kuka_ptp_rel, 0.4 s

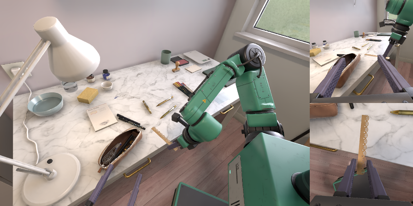R joints -31 138 47 133 -80 70 102, 340 -133 9, 34 -16 -93, -43 -90 0, 26. L joints 22 44 -16 95 -52 71 -73, 446 77 107, 9 -99 -7, -100 -9 0, 80. Torso joints 497. Camera 341 197 539, 21 -70 -68, -93 -36 8

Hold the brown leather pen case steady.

R: PTP_REL {A1 0.02, A2 0.21, A3 0.16, A4 -0.03, A5 0.15, A6 0.04, A7 0.12}
R: GRIP(22.9)
